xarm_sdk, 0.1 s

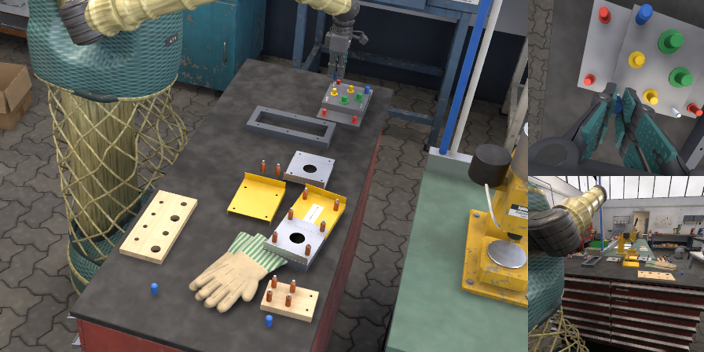R 635 315 94, 1 -1 -100, 21 -98 1, 10. Base. Camera 1363 -1543 1214, -36 69 -62, 86 51 7
arm.set_servo_cartesian([635.4, 315.0, 94.4, 179.3, -0.4, 12.1])
arm.set_gripper_position(75)
base.move(0.0, 0.0, 0.0)

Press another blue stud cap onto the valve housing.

arm.set_servo_cartesian([635.3, 314.2, 92.8, 179.3, -0.4, 12.1])
arm.set_gripper_position(0)
base.move(0.1, 0.0, 0.0)
